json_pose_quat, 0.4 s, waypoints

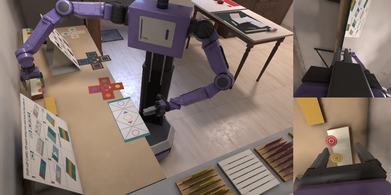R 436 -638 856, 1 0 -100, 66 -75 0, 84. L 350 40 801, 66 -75 0, 0 0 100, 13. Base. Camera 1204 221 1726, -72 -16 -68, -29 95 8
{"right": {"position": [0.436, -0.638, 0.856], "rotation": [0.000, -0.936, -0.353, -0.004], "gripper": 0.084}, "left": {"position": [0.350, 0.040, 0.801], "rotation": [0.662, 0.661, 0.250, 0.250], "gripper": 0.013}, "base": [0.000, 0.000, 0.000]}

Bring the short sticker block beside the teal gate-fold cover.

{"right": {"position": [0.437, -0.638, 0.836]}}
